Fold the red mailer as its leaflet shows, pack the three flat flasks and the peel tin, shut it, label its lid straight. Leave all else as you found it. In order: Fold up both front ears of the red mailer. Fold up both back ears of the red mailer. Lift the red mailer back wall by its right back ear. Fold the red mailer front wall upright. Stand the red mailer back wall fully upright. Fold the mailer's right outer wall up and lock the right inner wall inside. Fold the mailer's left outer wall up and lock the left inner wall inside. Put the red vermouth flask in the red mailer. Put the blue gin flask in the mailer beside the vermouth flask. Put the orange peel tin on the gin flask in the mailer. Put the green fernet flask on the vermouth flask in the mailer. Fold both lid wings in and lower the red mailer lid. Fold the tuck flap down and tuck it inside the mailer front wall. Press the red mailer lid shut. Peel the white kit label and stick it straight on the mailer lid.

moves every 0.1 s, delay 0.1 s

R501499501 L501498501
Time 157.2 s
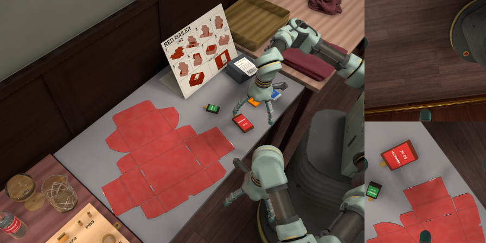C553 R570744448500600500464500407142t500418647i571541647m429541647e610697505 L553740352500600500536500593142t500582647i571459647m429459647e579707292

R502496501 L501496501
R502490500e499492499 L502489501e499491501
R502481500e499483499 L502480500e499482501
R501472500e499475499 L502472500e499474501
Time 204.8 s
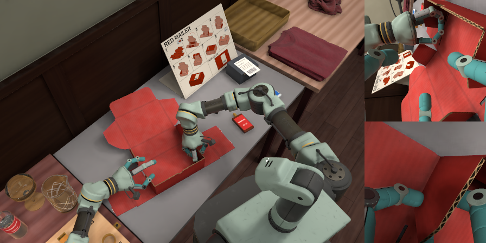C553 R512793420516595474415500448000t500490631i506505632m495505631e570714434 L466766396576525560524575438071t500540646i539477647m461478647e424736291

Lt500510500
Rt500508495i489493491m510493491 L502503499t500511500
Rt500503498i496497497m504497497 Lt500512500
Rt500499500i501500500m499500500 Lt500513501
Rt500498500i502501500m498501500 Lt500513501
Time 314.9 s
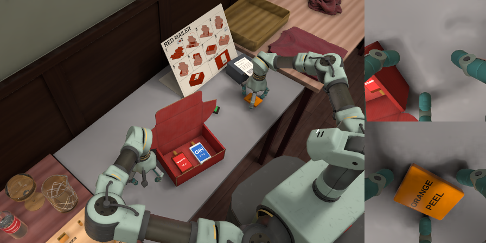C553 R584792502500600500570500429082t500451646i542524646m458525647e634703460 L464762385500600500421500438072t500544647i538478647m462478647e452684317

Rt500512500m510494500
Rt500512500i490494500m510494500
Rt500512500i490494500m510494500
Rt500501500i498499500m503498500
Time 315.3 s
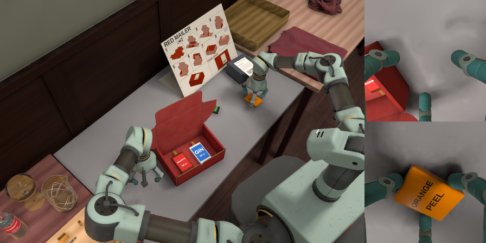C553 R584792502500600500570500429060t500463647i534519647m466520647e634703460 L464762385500600500421500438072t500544647i538478647m462478647e452684317

Rt500505498i491495497m509495497
Rt500510496i484491494m515491494
Rt500512496i483491494m517491494
R500497499
R500494499m516493495
R500488499
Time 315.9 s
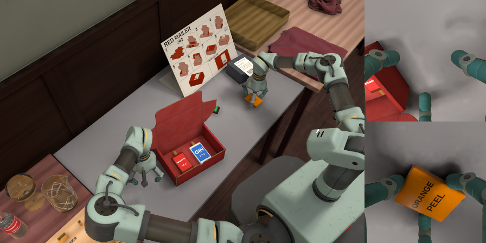C553 R584792502500600500570500428058t500463646i533518646m467518646e634703460 L464762385500600500421500438072t500544647i538478647m462478647e452684317

R501483499
R501476499
R501473498e499484500
R501475498e497484500
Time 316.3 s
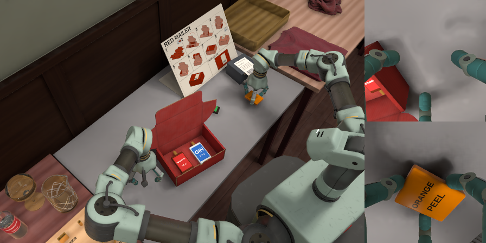C553 R584785502500600500570500429058t500463646i533518646m467519646e636698460 L464762385500600500421500438072t500544647i538478647m462478647e452684317

R500481498e496489500
R500489499
hold
Ri483493495m517493495
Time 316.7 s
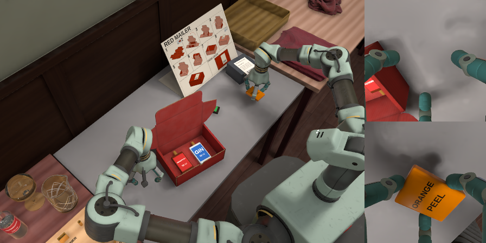C553 R584779502500600500570500429058t500463646i533518646m467519646e636695460 L464762385500600500421500438072t500544647i538478647m462478647e452684317

hold
hold
R496497491500501499500
R491495482
R483492469500502500500
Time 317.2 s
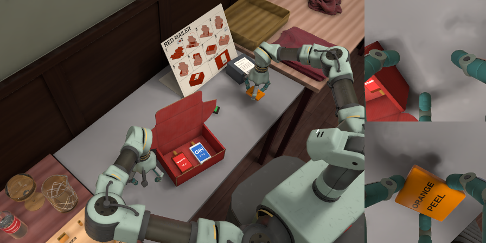C553 R583779500500600500569500428058t500464646i533518646m467519646e636694460 L464762385500600500421500438072t500544647i538478647m462478647e452684317

R477490460500502500500
R472488452500503500500
R469488447500503500500
R468488445499503500500
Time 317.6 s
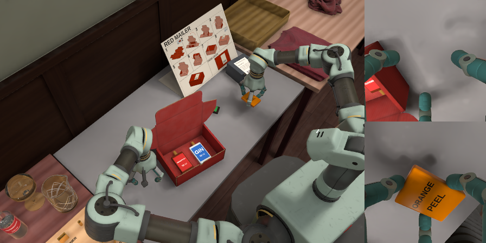C553 R574776485501600500567500426058t500464646i533518646m467519646e634690459 L464762385500600500421500438072t500544647i538478647m462478647e452684317

R468488445499503500500
R469488446500503500500
R469487446500504500500
R469487445
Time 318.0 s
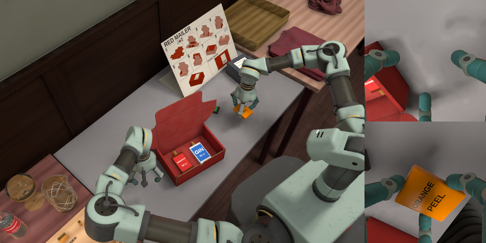C553 R561772465501600500564500423058t500464646i533518646m467519646e626687459 L464762385500600500421500438072t500544647i538478647m462478647e452684318

R468488446499503500500
R467489447499503500500e460493493
R465489449500504500500i482494495m518494495
R461490454500504500500
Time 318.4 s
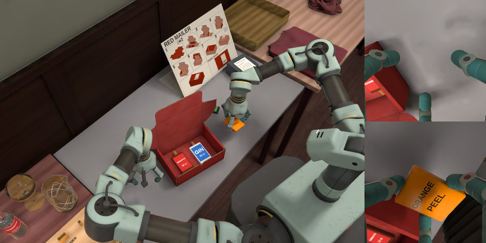C553 R549768446501600500561499421058t500464646i533518646m467519646e611684457 L464762385500600500421500438072t500544647i538478647m462478647e452684318

R456491459500504500500
R452493464499504501500
R450495468499504501500
R455503474500504501500
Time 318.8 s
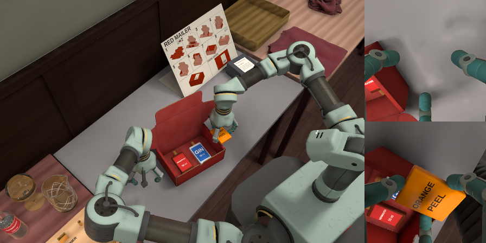C553 R529765430501600500556499417058t500464646i533519646m467519646e592684451 L464762385500600500421500438072t500544647i538478647m462478647e452684318

R462511479500503500500
R474524487
R483532493500501501500
R493537498
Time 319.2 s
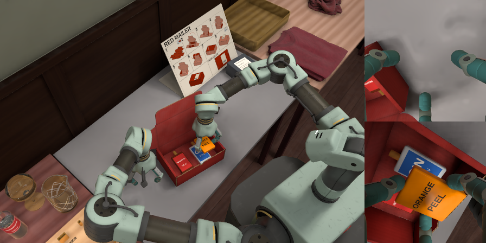C553 R517771424501600500554499416058t500464646i533519646m467519646e580691445 L464762384500600500421500438072t500544647i538478647m462478647e452684318

R497535499
R500529500
R501522499
R501514499
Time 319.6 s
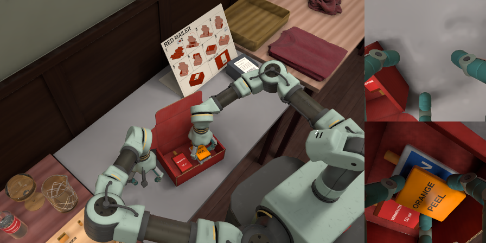C553 R516784424501600500554499416058t500464646i533519646m467519646e578699445 L464762385500600500421500438072t500544647i538478647m462478647e452684318

R502508499
hold
Rt500509498i481493494m518494495
hold
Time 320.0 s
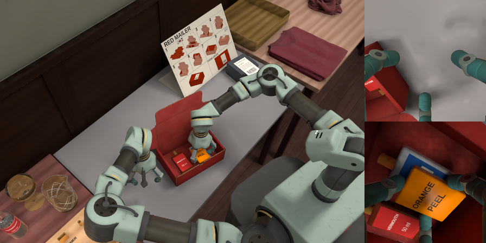C553 R516787424500600500554500416058t500464646i533519646m467519646e578701445 L464762385500600500421500438072t500544647i538478647m462478647e452684317

R501498500
hold
Rt500507498i486495496m514495496
Rt500502499i495498499m505498499
Rt500499500i501500500m499500500
Rt500498500i502501500m498501500
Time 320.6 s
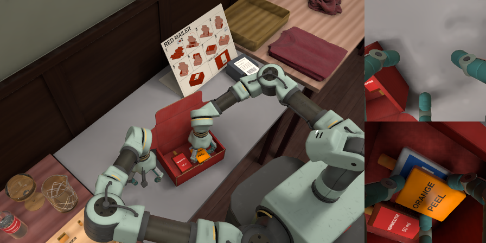C553 R516787424500600500554500416061t500463646i534519646m466520646e578701445 L464762385500600500421500438072t500544647i538478647m462478647e452684318

Rt500497500i502502500m498502500
Rt500496500i503502500m497502500
Rt500492500i506504500m494504500
Rt500493501i505503500m495503500
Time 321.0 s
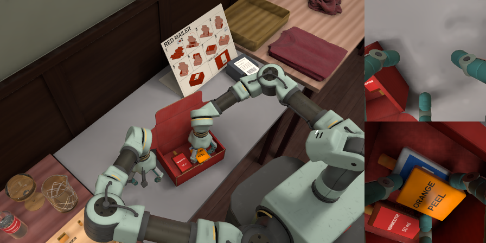C553 R516787424500600500554500416069t500458646i537522646m463522646e578701445 L464762385500600500421500438072t500544647i538478647m462478647e452684318

hold
hold
R502498500t500499500m499500500 L501498499
R502490500 L498498494
R502479500 L495499487
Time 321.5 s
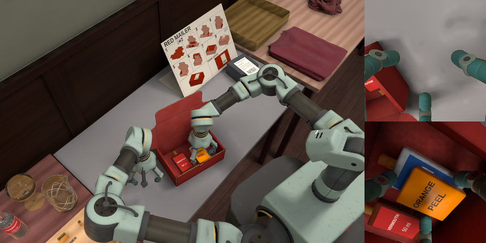C553 R516786424500600500554500416078t500453647i540523646m459524646e578700445 L464762384500600500421500439072t500544647i538478647m462478647e452684317

R504464500 L489499476
R508454501500501500500 L484499468
R516451507500506500500 L481498463
R525457514500512500500 L482499463
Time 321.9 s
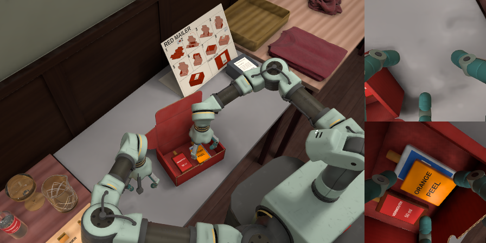C553 R517774424500600500553500415078t500453646i540523646m459524646e582690446 L459762376500600500421500438072t500544647i538478647m462478647e451686305

R534471524500521500500 L485499470500500500500
R541484533500528500500 L490499479
R545494538500533499500 L495499489
R546498540500535499500 L499498496
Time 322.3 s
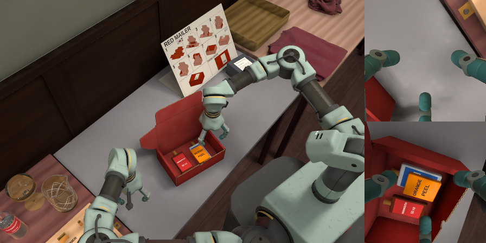C553 R530764434500600500527500404078t500453646i540524646m459524646e598685453 L453762365500600500421500439072t500544647i538478647m462478647e451687296

R546499540500536500500
R546499540500536500500
R547499540500536500500e549502510
R546499540500536499500e546503507
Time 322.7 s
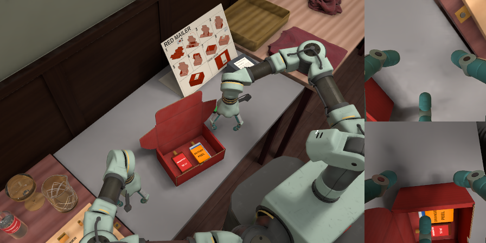C553 R547764449500600500481500402078t500453646i540524646m459524646e617686458 L453762365500600500421500439072t500544647i538478647m462478647e451687296

R540500539500536500500e538503504
R531503537500536500500
R514507532500536500500
R498510528500536499500
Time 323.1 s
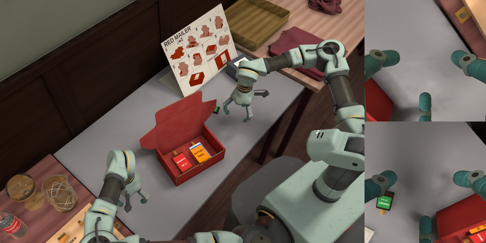C553 R561765463500600500438500421078t500453646i540524646m459524646e629688459 L453762365500600500421500439072t500544647i538478647m462478647e451687296

R483514524501536499500
R475516522501536500500
R471516521501536500500
R471516521501536500500
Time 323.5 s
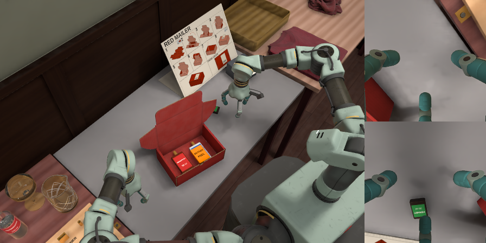C553 R553771474501600500407500464078t500453646i540524646m459523646e620694459 L453762365500600500421500439072t500544647i538478647m462478647e451687296

R471515521501536500500
R472516521501536501500
R473515520500535501500
R476514519500532501500
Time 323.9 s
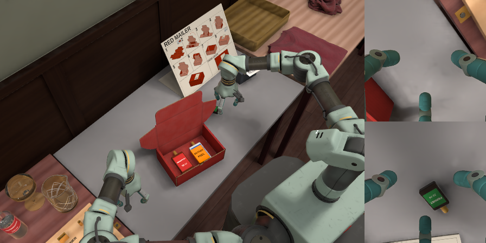C553 R543777481501600500400501504078t500453646i540524646m459523646e606701457 L453762365500600500421500439072t500544647i538478647m462478647e451687296

R481510515501525500500
R487506510501517500500
R493502505501509500500
hold
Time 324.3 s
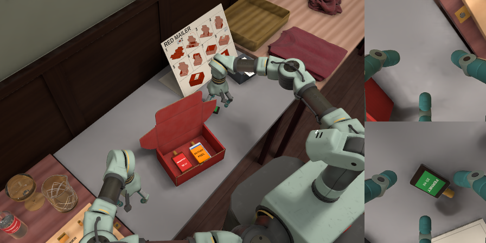C553 R536781486501600499406501534078t500453646i540524646m459524646e597705454 L452762365500600500421500439072t500544647i538478647m462478647e451687296

hold
R502499499
hold
hold
hold
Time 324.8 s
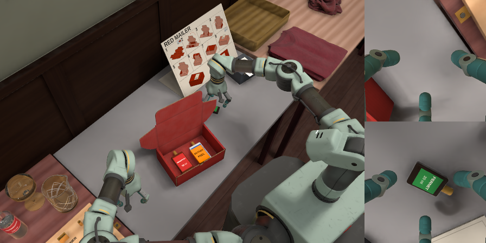C553 R536781487501600500406501535078t500453646i540524646m459523646e597706454 L453762365500600500421500439072t500544647i538478647m462478647e451687296

R503499500
L502498500
hold
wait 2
R502502499t500504500i497498500m504498500
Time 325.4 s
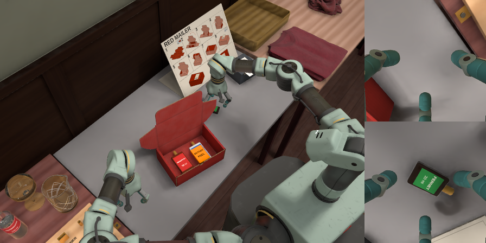C553 R536781487501600500406501535078t500453646i540524646m459523646e597706454 L453762365500600500421500439072t500544647i538478647m462478647e451687296

R502507500500500501500t500503500
R502513500t500507499i491494499m509495499
R502517500t500502500i498499500m502499500
R502518499t500507499i492496499m508496499
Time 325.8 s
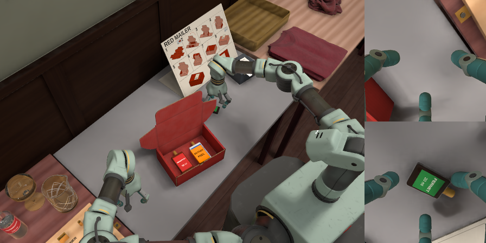C553 R536784487500600500406500535066t500458646i535520646m465520646e597709454 L453762365500600500421500439072t500544647i538478647m462478647e451687296

R502517500t500499501i502502501m498501501
R501513499
R501509499i504502501
R501504499
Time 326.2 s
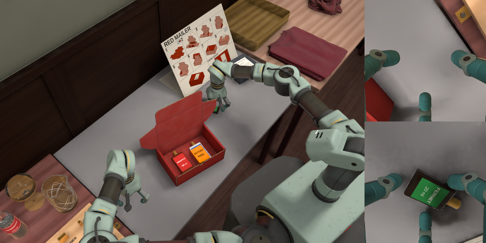C553 R536791487500600500406500535067t500458647i536521647m464521647e595712453 L453762365500600500421500439072t500544647i538478647m462478647e451687296

R502501499
hold
hold
Rt500509500i493495500m508496500
Rt500513500i489494500m511494500
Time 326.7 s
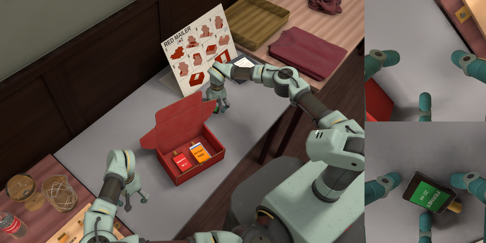C553 R536792487500600500406500535068t500458647i536521647m464521647e596713453 L453762365500600500421500439072t500544647i538478647m462478647e451687296

Rt500513500i489494500m511494500
Rt500513500i489494500m511493500
Rt500502499i495497499m505497499
Rt500505498i493496497m507496497
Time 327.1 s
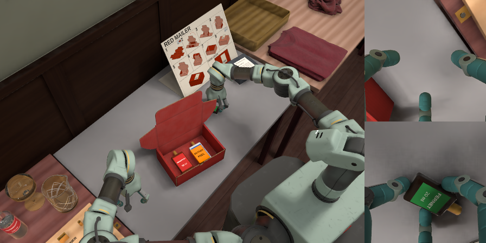C553 R536792487500600500406500535043t500472648i527516648m474515648e596713453 L453762365500600500421500439072t500544647i538478647m462478647e451687296

Rt500509495i486492493m513493493
Rt500514494i483491492m517491492
R502497499t500513495m516492493
R502495499
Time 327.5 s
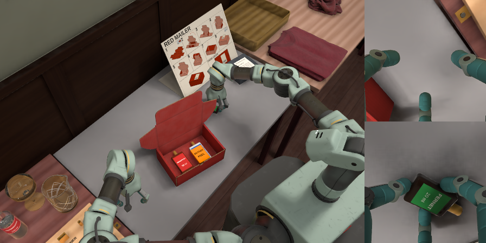C553 R536792487500600500406500535041t500473646i526515646m475514646e596713453 L453762365500600500421500439072t500544647i538478647m462478647e451687296

R502491499t500511496
R502486499
R502480499
R502474500
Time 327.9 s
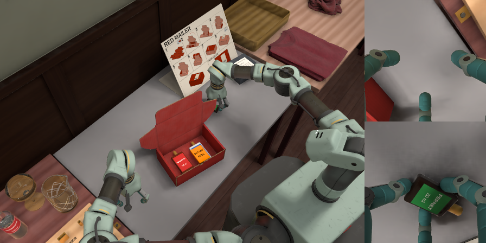C553 R536789487500600500406500535041t500473646i526515646m475514646e597710454 L453762365500600500421500439072t500544647i538478647m462478647e451687296

R501473499
R501477499
R502485499
hold
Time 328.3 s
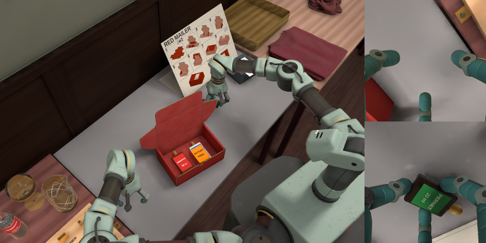C553 R536780487500600500406500535041t500473646i526515646m475514646e598705455 L453762365500600500421500439072t500544647i538478647m462478647e451687296

Rm517493493
hold
hold
R507495494500498500500
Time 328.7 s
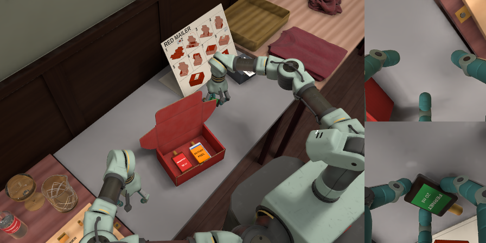C553 R536779487500600500406500535041t500473646i526514646m475514646e598705455 L453762365500600500421500439072t500544647i538478647m462478647e451687296

R514490488500495500500
R524483480501492501500
R531478472500489501500 L502498500
R536474466500486500500
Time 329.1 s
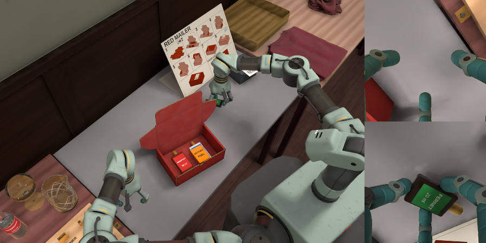C553 R541776482500600501404499528041t500473646i526514646m475514646e609700458 L453762365500600500421500439072t500544647i538478647m462478647e451687296

R537473462500484500500i483492493
R532476457500484499500
R523481452499485499500e524484501
R509487447499485499500e505487499
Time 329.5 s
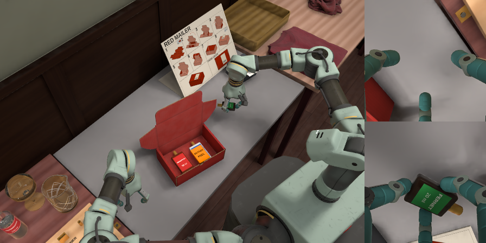C553 R554767467500600501400499509041t500473646i526515646m475514646e624692460 L453762365500600500421500439072t500544647i538478647m462478647e451687296

R496491446499484500500
R482495448499483500500
R471496452499482500500
R461498457500481500500
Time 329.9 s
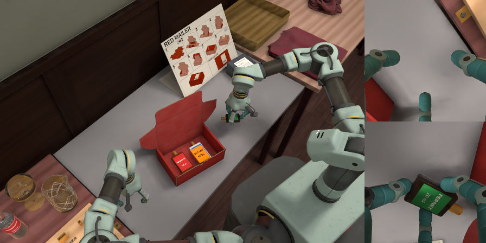C553 R551764448500600500401500488041t500473646i526515646m475514646e617690459 L453762365500600500421500439072t500544647i538478647m462478647e451687296

R455499461500480500500i482493492m517493493
R451499463500480500500
R451499464500480500500
R453501465500482500500
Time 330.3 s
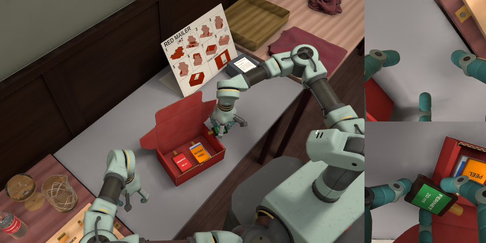C553 R531764432500600500408501460041t500473646i526515646m475514646e596689453 L453762365500600500421500439072t500544647i538478647m462478647e451687296

R456504469500485501500
R460509473500490501500
R464514478500494501500
R466517481
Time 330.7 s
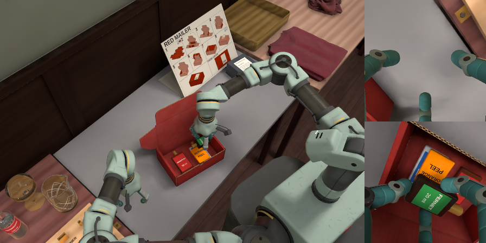C553 R516766423500600500415500447041t500473646i526515646m475514646e579692445 L453762365500600500421500439072t500544647i538478647m462478647e451687296

R468519483
R470521484
R474524486
R481526489
